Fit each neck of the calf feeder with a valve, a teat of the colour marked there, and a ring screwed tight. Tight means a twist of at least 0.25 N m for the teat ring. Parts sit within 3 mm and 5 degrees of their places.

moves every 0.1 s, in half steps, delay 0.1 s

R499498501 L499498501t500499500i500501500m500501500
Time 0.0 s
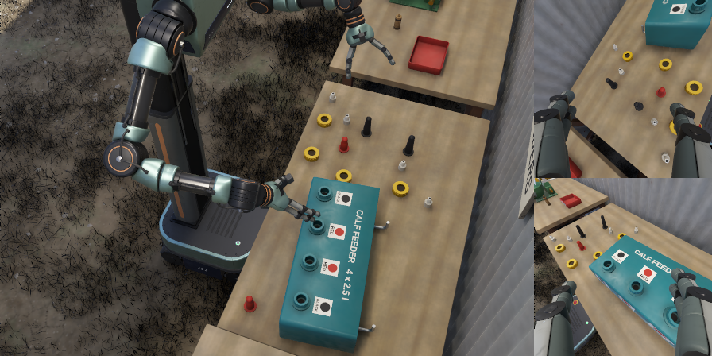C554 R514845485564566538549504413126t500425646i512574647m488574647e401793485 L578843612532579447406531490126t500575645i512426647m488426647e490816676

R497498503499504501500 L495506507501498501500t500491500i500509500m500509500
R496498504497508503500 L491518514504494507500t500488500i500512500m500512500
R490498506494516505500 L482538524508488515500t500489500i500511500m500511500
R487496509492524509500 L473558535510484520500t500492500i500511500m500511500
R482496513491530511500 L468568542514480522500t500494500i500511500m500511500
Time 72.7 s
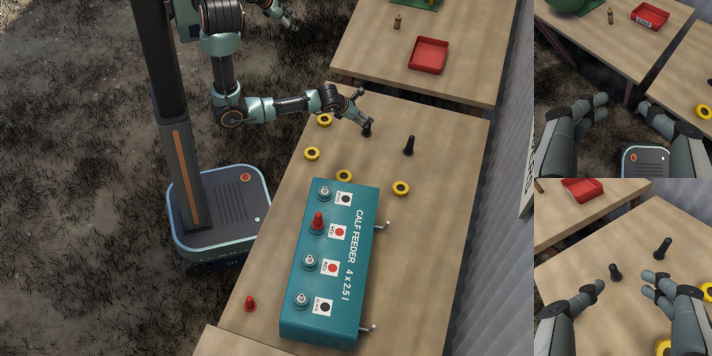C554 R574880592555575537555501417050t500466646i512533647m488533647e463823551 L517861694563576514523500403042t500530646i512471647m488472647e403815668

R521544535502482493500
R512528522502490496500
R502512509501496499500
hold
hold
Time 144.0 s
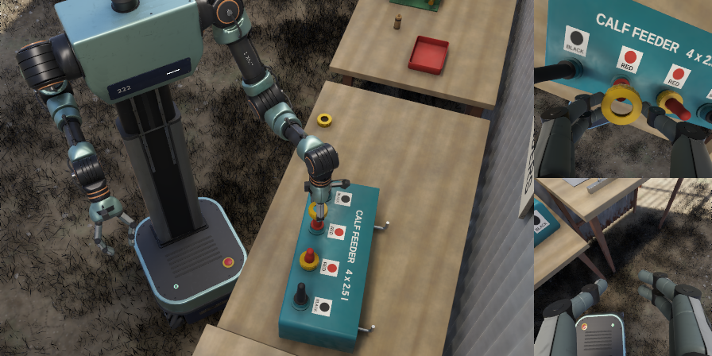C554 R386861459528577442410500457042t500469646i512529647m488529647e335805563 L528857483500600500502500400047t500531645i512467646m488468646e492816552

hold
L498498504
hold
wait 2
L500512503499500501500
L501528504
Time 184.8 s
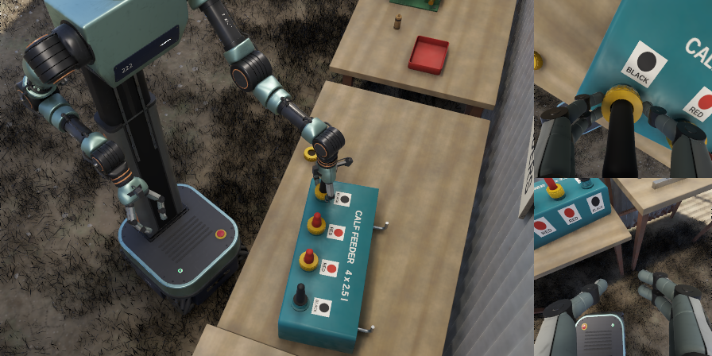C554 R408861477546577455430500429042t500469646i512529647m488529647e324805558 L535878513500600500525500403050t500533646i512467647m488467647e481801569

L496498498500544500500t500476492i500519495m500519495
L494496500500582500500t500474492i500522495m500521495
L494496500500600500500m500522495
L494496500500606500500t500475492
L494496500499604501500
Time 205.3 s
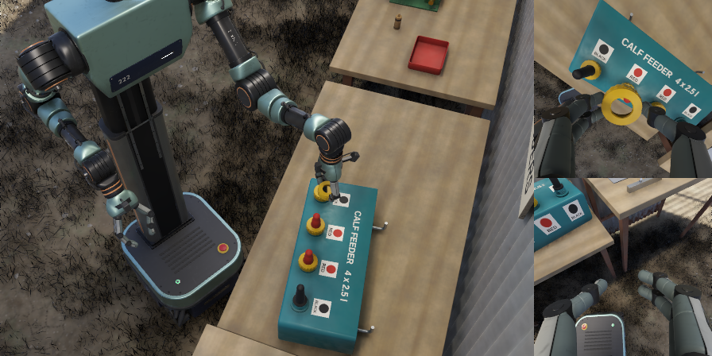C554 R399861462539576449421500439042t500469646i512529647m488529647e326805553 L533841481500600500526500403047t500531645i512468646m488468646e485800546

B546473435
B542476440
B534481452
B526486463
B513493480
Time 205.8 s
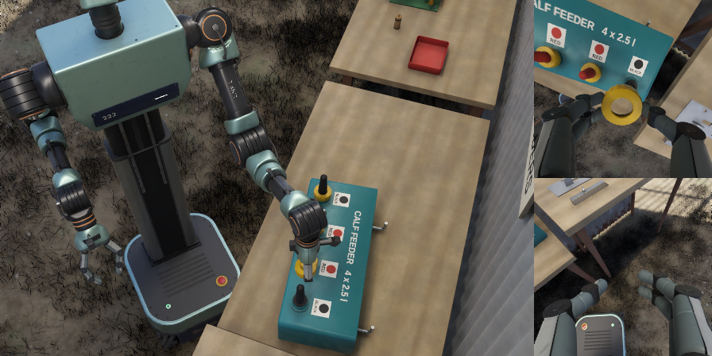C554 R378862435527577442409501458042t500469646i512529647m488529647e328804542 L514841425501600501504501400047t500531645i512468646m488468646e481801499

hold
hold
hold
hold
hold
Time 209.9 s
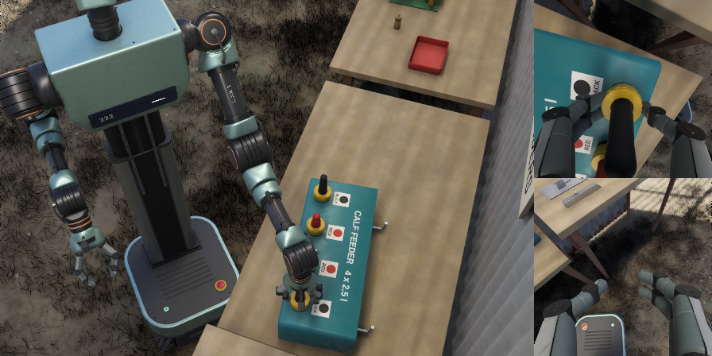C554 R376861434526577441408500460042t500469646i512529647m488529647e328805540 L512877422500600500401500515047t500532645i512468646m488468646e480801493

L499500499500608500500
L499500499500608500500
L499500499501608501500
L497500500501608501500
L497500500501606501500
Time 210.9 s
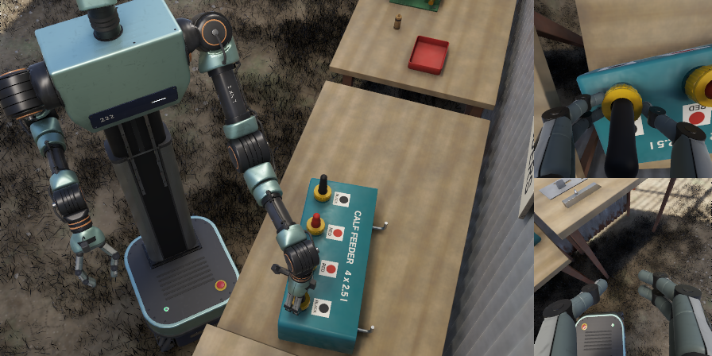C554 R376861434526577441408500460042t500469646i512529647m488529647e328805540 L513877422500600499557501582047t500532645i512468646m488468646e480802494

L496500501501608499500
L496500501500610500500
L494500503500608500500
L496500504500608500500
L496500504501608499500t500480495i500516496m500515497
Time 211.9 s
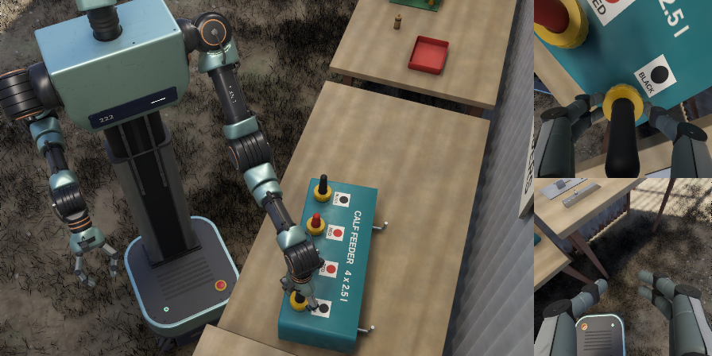C554 R376861434526577441408500460042t500469646i512529647m488529647e328805540 L512878422500600500561500421051t500535645i512467646m488467646e480801493

L499498501500492500500t500504500m500496500
L499496501500456500500
L499496501500416500500
L499498501500398500500
L499498501500396500500
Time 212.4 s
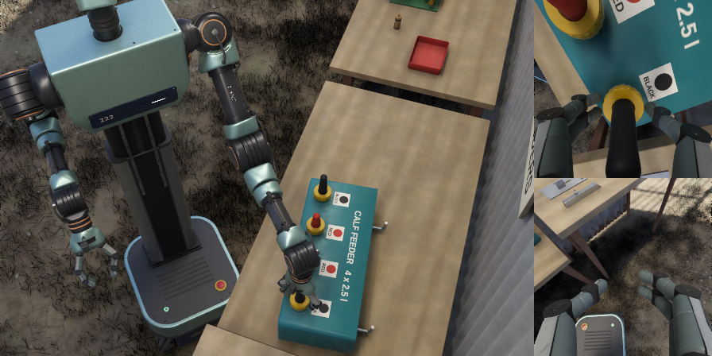C554 R376861434526577441408500460042t500469646i512529647m488529647e328805540 L512878422500600500582500443060t500539645i512463646m488463646e480801493

L499498501500394500500
L497498503500396500500
L497498503500396500500
L499498501500396500500
L499498501500396500500
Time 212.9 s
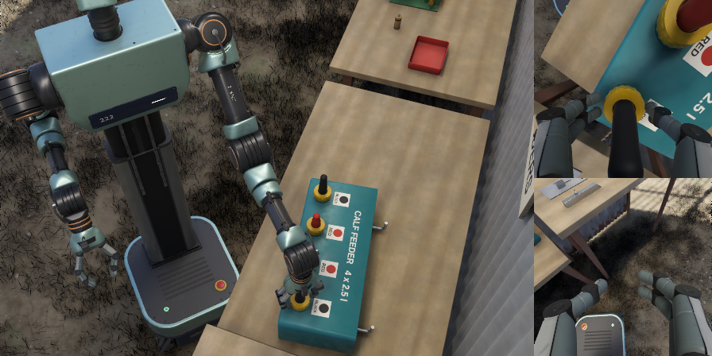C554 R376861434526577441408500460042t500469646i512529647m488529647e328805540 L512878422500600500593500537060t500539645i512463646m488463646e480801493

L499496501500396500500
L499498501500394500500
L500498500500398500500
L500498500500398500500
L500498503500396500500
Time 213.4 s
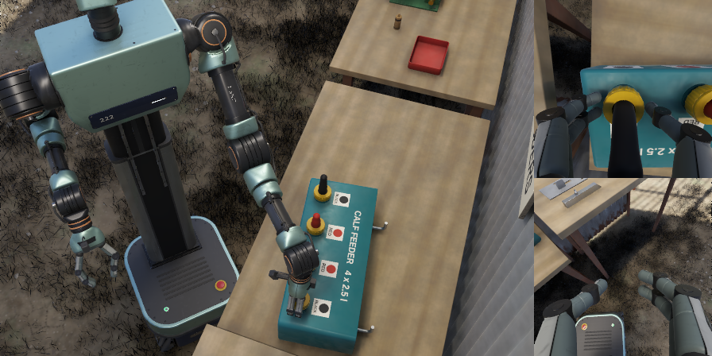C554 R376861434526577441408500460042t500469646i512529647m488529647e328805540 L512878422500600500520500598060t500539645i512463646m488463646e480801493

L500498503500394500500
L500498503500396500500
L500498500500394500500
L500498500500394500500
L501496501500396500500
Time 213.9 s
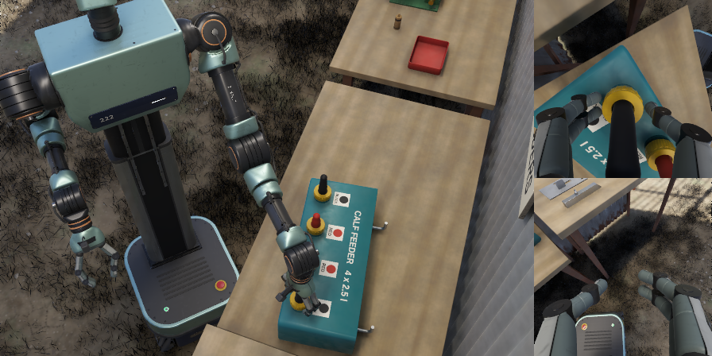C554 R376861434526577441408500460042t500469646i512529647m488529647e328805540 L512878422500600500430500571060t500539645i512463646m488463646e480801493

L500498503500394500500
L500498503500394500500
L499498501500398500500
L500498503500396500500
L500498503500396500500
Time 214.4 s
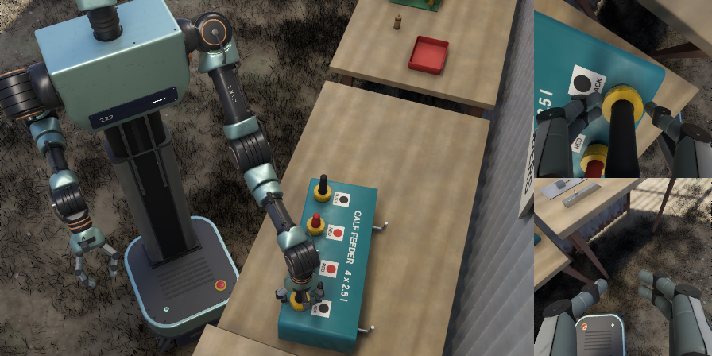C554 R376861434526577441408500460042t500469646i512529647m488529647e328805540 L512878422500600500402500480060t500539645i512463646m488463646e481801493

L500498503500394500500
L500498503500394500500
L500498503500396500500
L500498503500402500500
L497498503500440500500
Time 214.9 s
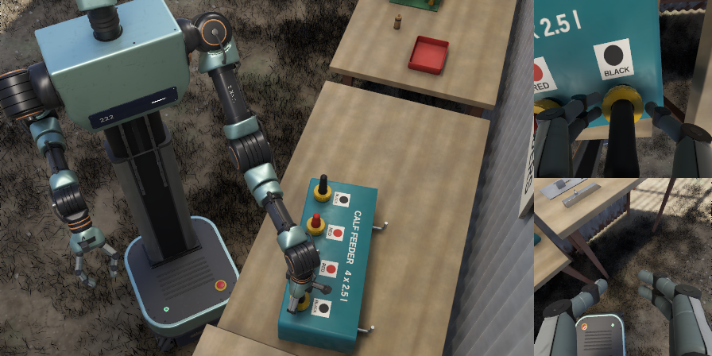C554 R376861434526577441408500460042t500469646i512529647m488529647e328805540 L512878422500600500463500407060t500539645i512463646m488463646e481801493

hold
L499496501
hold
hold
hold
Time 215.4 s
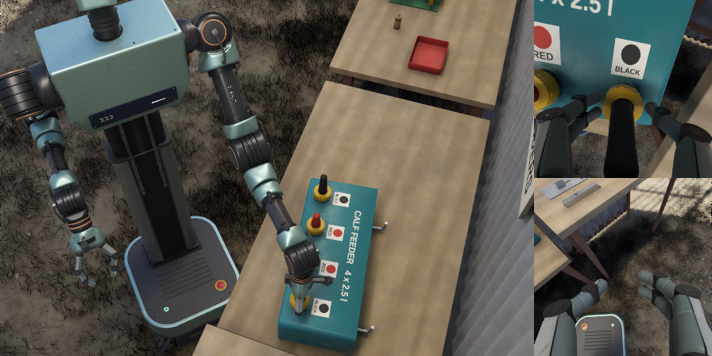C554 R376861434526577441408500460042t500469646i512529647m488529647e328805540 L512878422500600500489500401060t500539645i512463646m488463646e480801493

L500498503
L498498504
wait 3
Lt500492500i500508500m500508500
L499498499t500498500i500502500m500501500
Lt500489498i500508499m500508499
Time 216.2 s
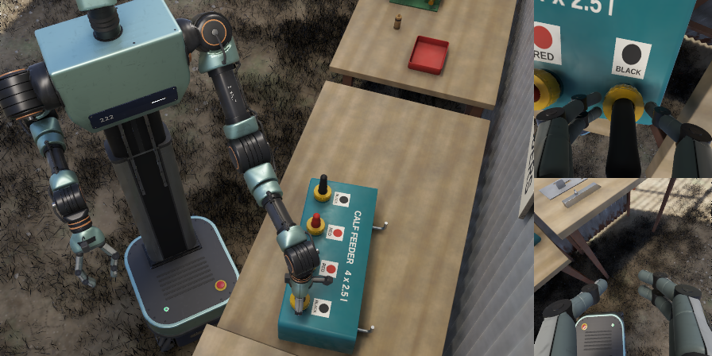C554 R376861434526577441408500460042t500469646i512529647m488529647e328805540 L512878422500600500488500401057t500538645i512464646m488464646e480801493

L499498501500506500500t500481496i500513498m500513498
L499496501500544500500t500475493i500519496m500519496
L499496501500584500500
L500498500500602500500t500474492i500522495m500521495
L500496500499602499500
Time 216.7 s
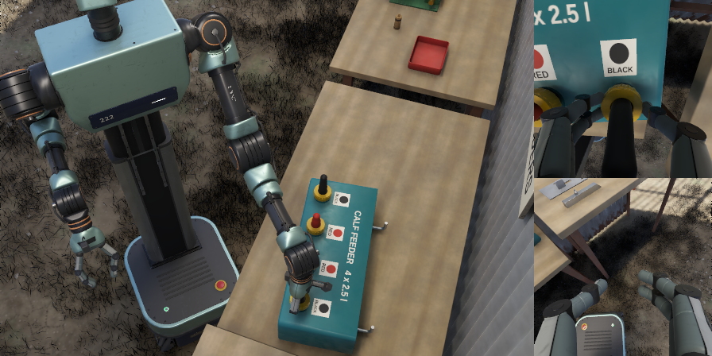C554 R376861434526577441408500460042t500469646i512529647m488529647e328805540 L512878422500600500457500410047t500532645i512468646m488468646e480801493

L500496500499606499500
L500498500500606500500
L500498497500606500500
L500496497499604501500
L499496499499604501500
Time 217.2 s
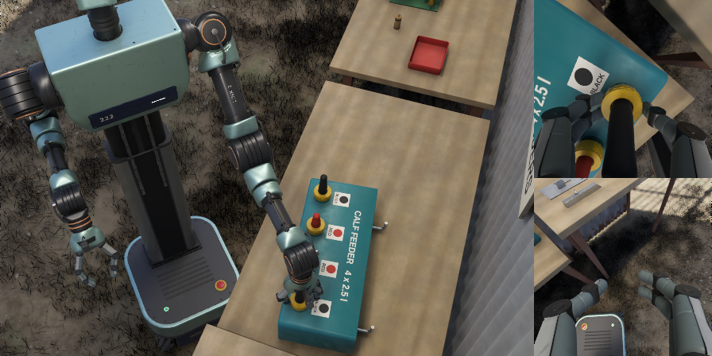C554 R376861434526577441408500460042t500469646i512529647m488529647e328805540 L512878422500600501401500485047t500532645i512468646m488468646e480800492

L499498499499604499500
L497498497499606499500
L496496498499606501500
L496498498499604501500
L496498498500604500500
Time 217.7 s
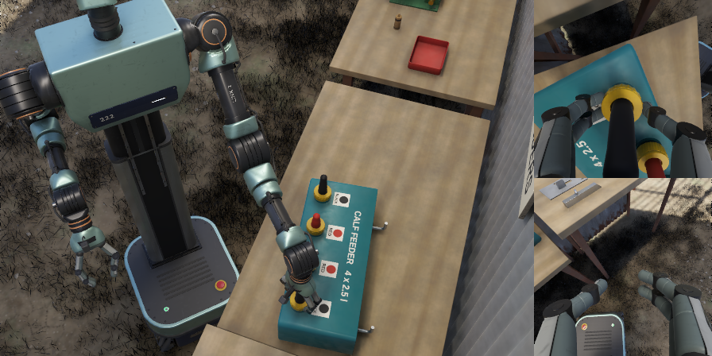C554 R376861434526577441408500460042t500469646i512529647m488529647e328805540 L512878422500600500433500574047t500532645i512468646m488469646e480801493

L496498498500604500500
L494498500500602500500
L494498500500604500500
L494498500500604500500
L493498501500606500500
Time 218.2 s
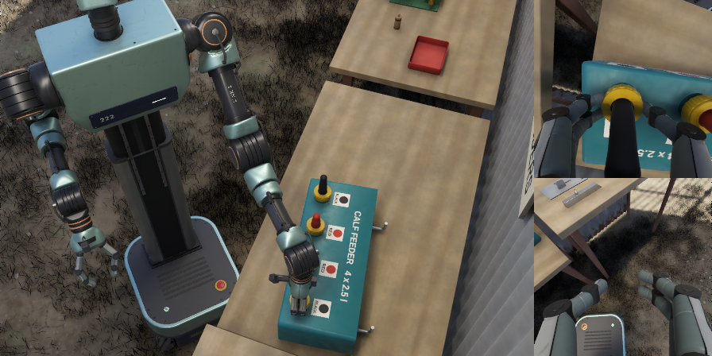C554 R377861434526577441408500460042t500469646i512529647m488529647e328805540 L512878422500600500524500597047t500532645i512468646m488469646e480801493

L494498503500604500500
L494498503501606501500
L496498501501604501500
L497498503500604500500
L497498503500604500500
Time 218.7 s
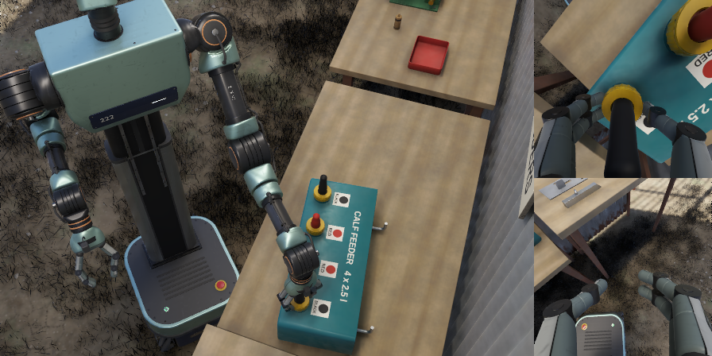C554 R376861434526577441408500460042t500469646i512529647m488529647e328805540 L512878422500600500595500532047t500532645i512468646m488469646e480801492

L497498503500606500500
L498498504500606500500t500480494i500516496m500515496
L498498504500606500500t500493499i500506499m500505499
L498498504500598500500t500501500i500499500m500499500
L500498503500560500500t500502500i500498500m500498500
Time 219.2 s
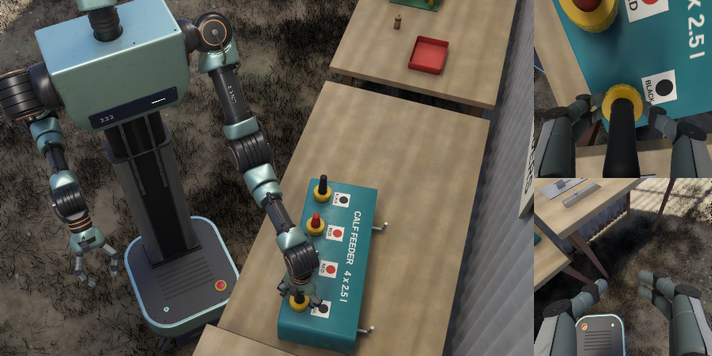C554 R376861434526577441408500460042t500469646i512529647m488529647e328805540 L512878422500600500579500439048t500533645i512468646m488469646e480801493

L500498503t500502500i500497500m500497500
Lt500503500i500496500m500496500
L500498503500492500500t500504500i500496500m500495500
L500498503500456500500t500503500
L499498501500418500500
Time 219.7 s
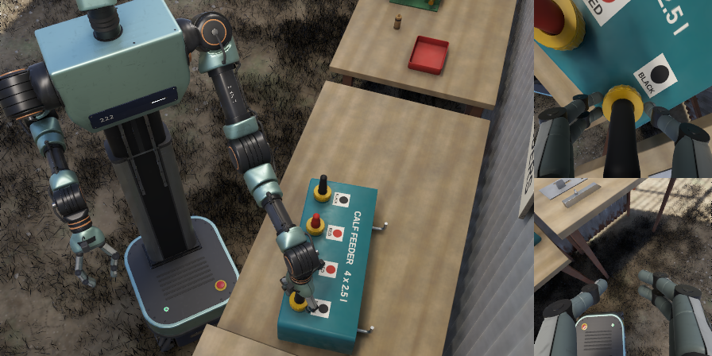C554 R376861434526577441408500460042t500469646i512529647m488529647e328805540 L512878422500600500562500421057t500538645i512464647m488464646e480801493

L497498503500398500500
L497496503500394500500
L499498501500398500500
L499498501500396500500
L499498501500394500500
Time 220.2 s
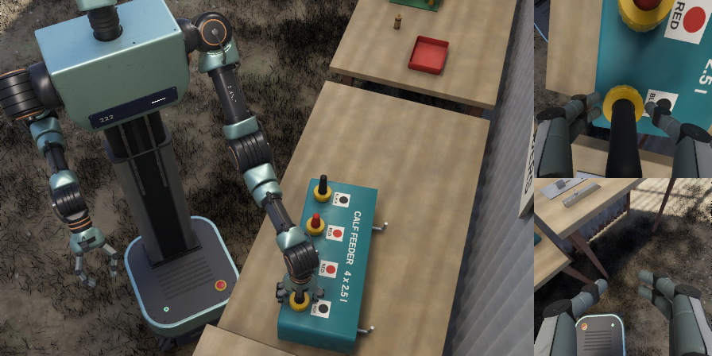C554 R376861434526577441408500460042t500469646i512529647m488529647e328805540 L512879422500600500600500499060t500539645i512463646m488462646e480801493

L499498501500394500500
L499496501500398500500
L499496501500398500500
L499498501500394500500
L499498501500396500500
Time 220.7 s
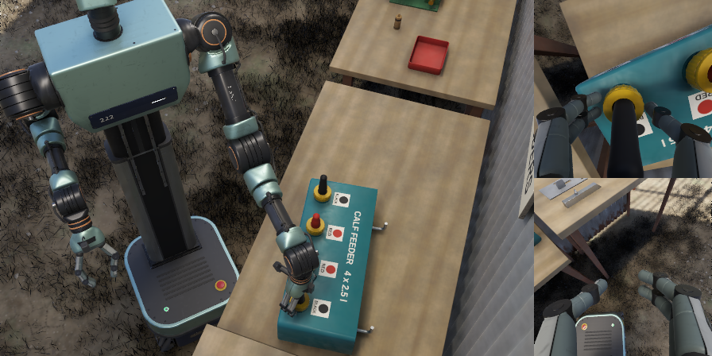C554 R376861434526577441408500460042t500469646i512529647m488529647e328805540 L512878422500600500556500583060t500539645i512463646m488462646e480801493

L499498501500394500500
L499498501500396500500
L500498500500398500500
L501498501500394500500
L501498501500396500500
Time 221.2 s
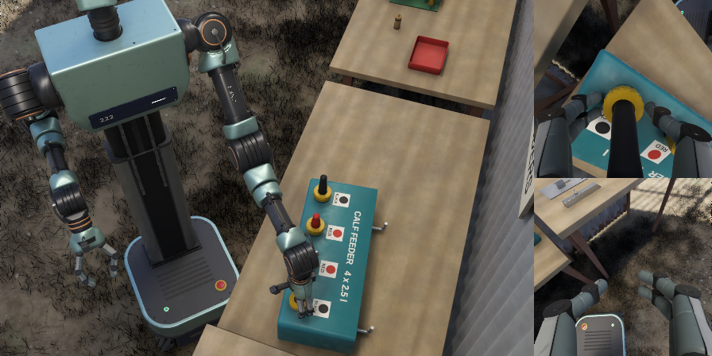C554 R376861434526577441408500460042t500469646i512529647m488529647e328805540 L512878422499600500462500592060t500539645i512463646m488462646e480800492

L500498503500394500500
L499496501499394499500
L500498503500394500500
L500498503500398500500
L501498501500396500500
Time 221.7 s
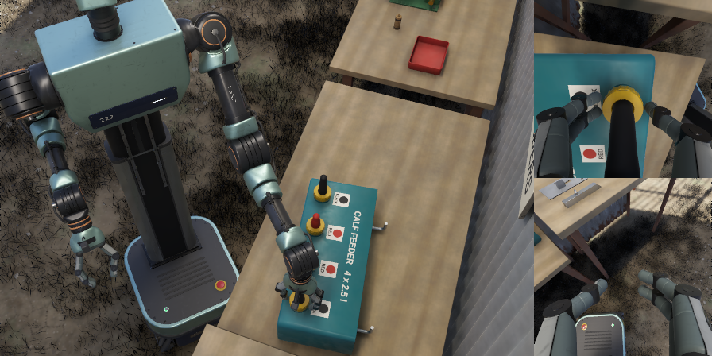C554 R376861434526577441408500460042t500469646i512529647m488529647e328805540 L512878422500600500402500519060t500539645i512463646m488462646e480801492

L499498501500396500500
L500498503500396500500
L500498503500396500500
L500498503500396500500
L500498503500394500500
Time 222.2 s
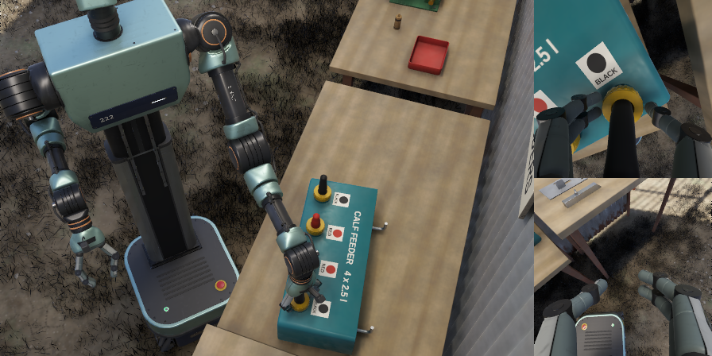C554 R376861434526577441408500460042t500469646i512529647m488529647e328805540 L512878422500600500430500429060t500539645i512463646m488462646e480801492

L500498503500400500500
L500498503500438500500
hold
hold
hold
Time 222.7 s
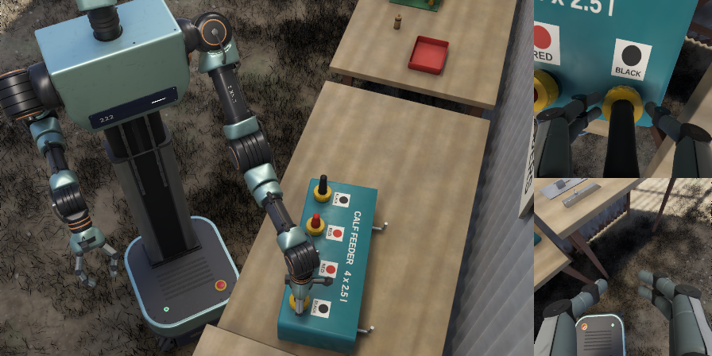C554 R376861434526577441408500460042t500469646i512529647m488529647e328805540 L512878422500600500490500401060t500539645i512463646m488462646e481801493

L496496501t500492500i500508500m500508500
Lt500498500i500502500m500502500
Lt500489498i500508499m500508499
L499498501500506500500t500495500i500505500m500505500
L499498501500544500500t500500501i500501500m500500501
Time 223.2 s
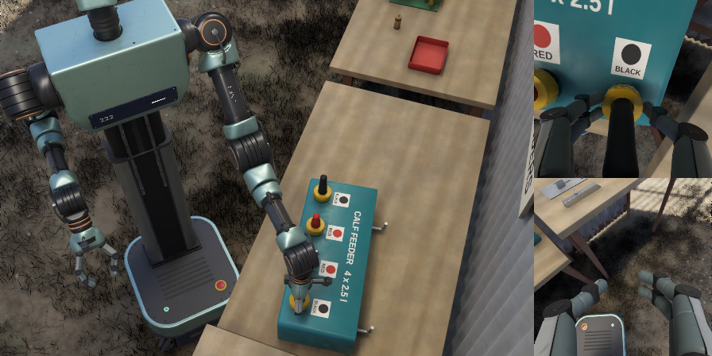C554 R376861434526577441408500460042t500469646i512529647m488529647e328805540 L512878422500600500489500401050t500534645i512467646m488467646e480801493

L499498501500584500500t500490498i500508499m500507499
L499498501500600500500t500480494i500516496m500516496
L499498501500602500500t500474491i500520495m500521495
L499498501500606500500t500475492i500520495m500520495
L499498501499604499500t500474492i500521495m500521495
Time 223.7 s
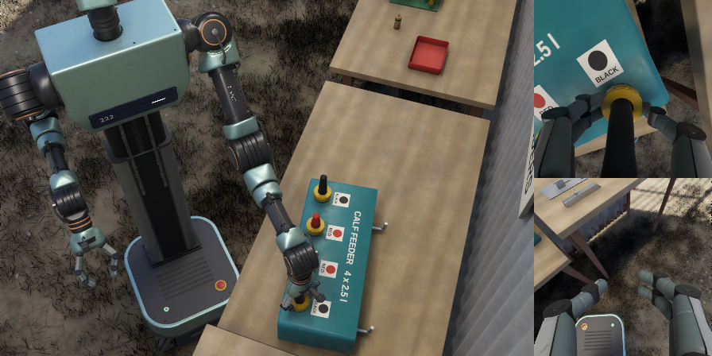C554 R376861434526577441408500460042t500469646i512529647m488529647e328805540 L512879422500600500421500439047t500532645i512468646m488467646e480800492

L499498499497606500500
L499498499499604501500
L499498499500604500500
L499498499500604500500
L497498497500604500500
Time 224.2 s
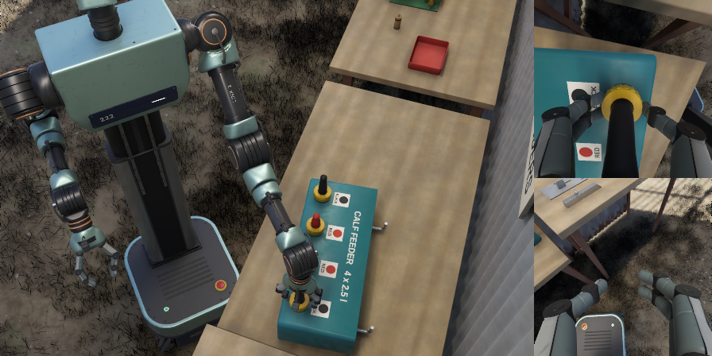C554 R376861434526577441408500460042t500469646i512529647m488529647e328805540 L512879422500600500406500533047t500532645i512468646m488467646e480801492

L496498498500604500500
L496498498499604501500
L496498498499604501500
L496498498500606500500
L494498500500604500500
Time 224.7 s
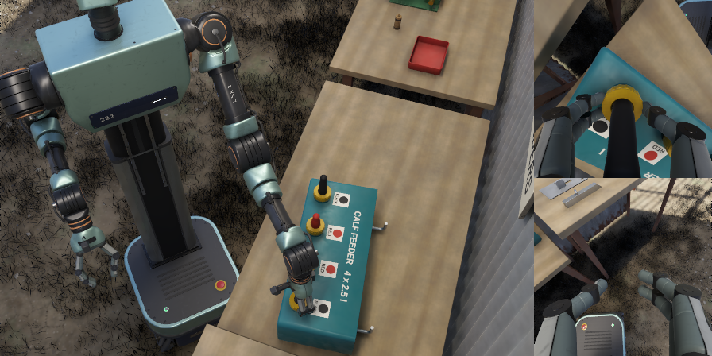C554 R377861434526577441408500460042t500469646i512529647m488529647e328805540 L512879422500600500476500597047t500532645i512469646m488468646e480801493

L494498500500604500500
L494498500500604500500
L494498500500606500500
L494498500501606501500
L494498500501604501500
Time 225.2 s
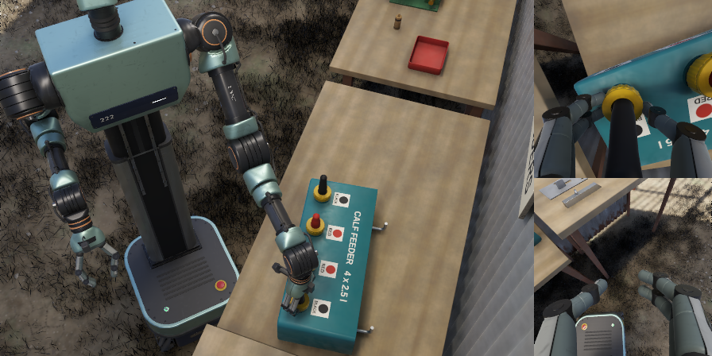C554 R377861434526577441408500460042t500469646i512529647m488529647e328805540 L512879422501600500567500574047t500532645i512469646m488468646e480801493

L496498501499606501500
L496498501499606501500
L496498501500606500500
L496498501500604500500
L496498501500598500500
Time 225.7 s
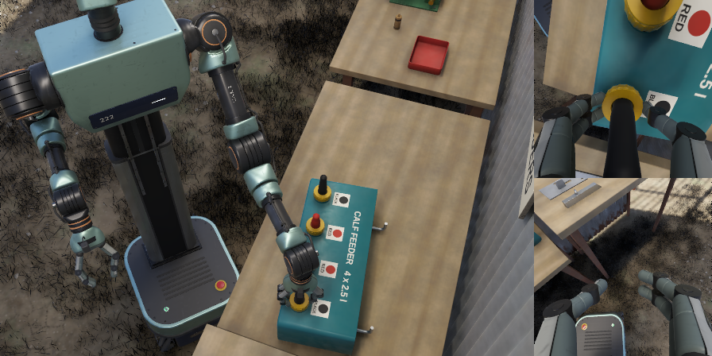C554 R376861434526577441408500460042t500469646i512529647m488529647e328805540 L512879422500600500599500485047t500532645i512469646m488468646e480801493

L497498503500564500500
hold
hold
hold
L496498504500504500500t500486497i500510498m500510498
L497498503500506500500t500501500i500501500m500501500
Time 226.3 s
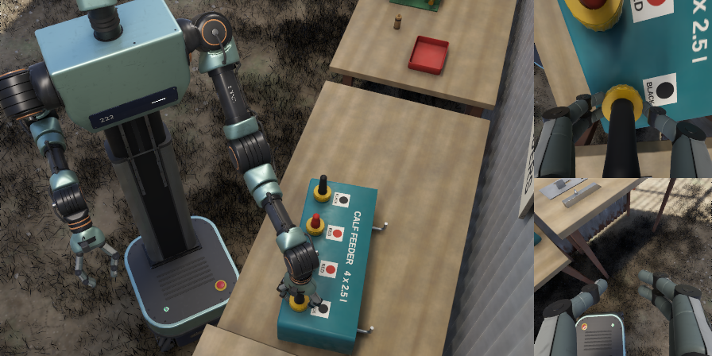C554 R376861434526577441408500460042t500469646i512529647m488529647e328805540 L512879422500600500587500451047t500532645i512469646m488468646e480801493

L497498503t500501500i500499500m500499500
Lt500502500i500497500m500497500
Lt500502500i500496500m500496500
L499496501t500507500i500492500m500492500
L499480501t500508500m500494500
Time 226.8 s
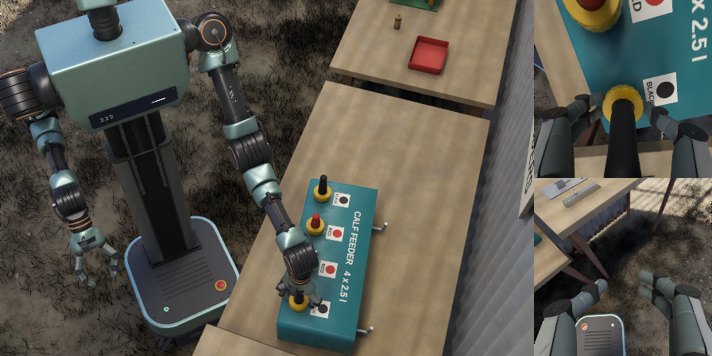C554 R376861434526577441408500460042t500469646i512529647m488529647e328805540 L512879422500600500586500449053t500536645i512466646m488465646e480801493

L500460503t500505500
L500432503m500498500
L500408503500498500500t500503500i500495500m500496500
L498400504500498500500t500507500i500492500m500492500
L497402508496498498500t500506500
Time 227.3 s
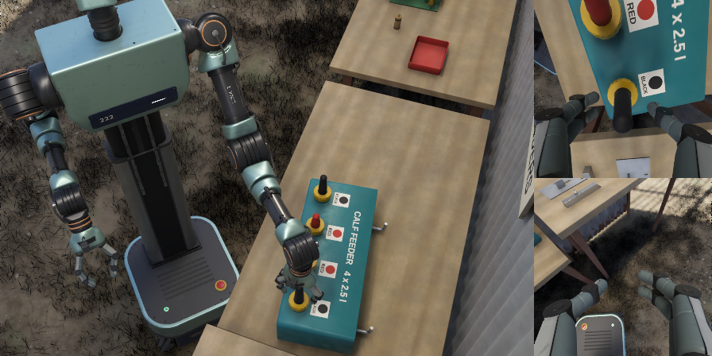C554 R376861434526577441408500460042t500469646i512529647m488529647e328805540 L512865422500600500586500449067t500543645i512459647m488459646e479803495

L492426515486498494500
L489452523478500490500
L487464530471500488500
L487462533467500487500
L487460536465500485500
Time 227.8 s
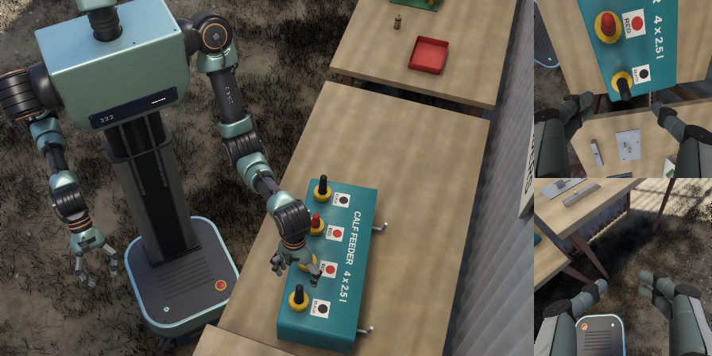C554 R376862434526577441408500460042t500469646i512529647m488529647e328805540 L510847426507598484586486451080t500549645i512452647m488452646e474812505

L485460535465500485500
L485462532468500485500
L487466530470500487500
L489474523475500490500
L493482517483500493500
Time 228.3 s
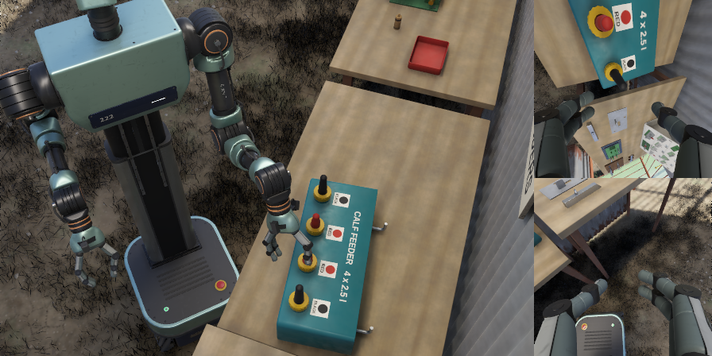C554 R376861434526577441408500460042t500469646i512529647m488529647e328805540 L506837434520587454582460460080t500549645i512452647m488452646e465821526

L497490508
hold
hold
hold
hold
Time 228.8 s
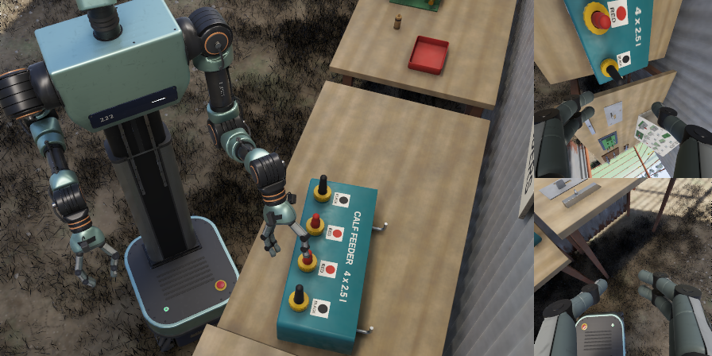C554 R376861434526577441408500460042t500469646i512529647m488529647e328805540 L506835436522583448581455463080t500549645i512452647m488452646e463822531

hold
hold
hold
hold
hold
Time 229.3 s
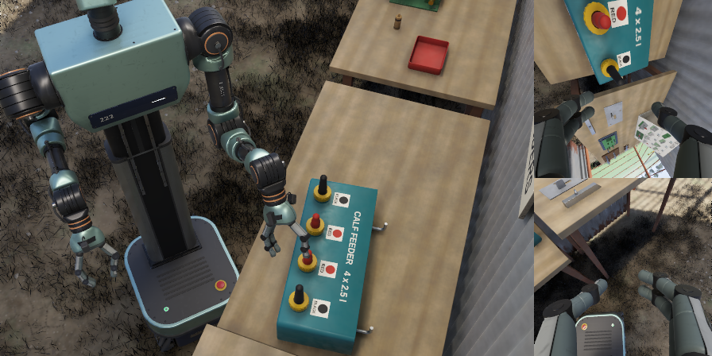C554 R376861434526577441408500460042t500469646i512529647m488529647e328805540 L505835436522583448581455463080t500549645i512452647m488452646e463822531

hold
hold
hold
hold
hold
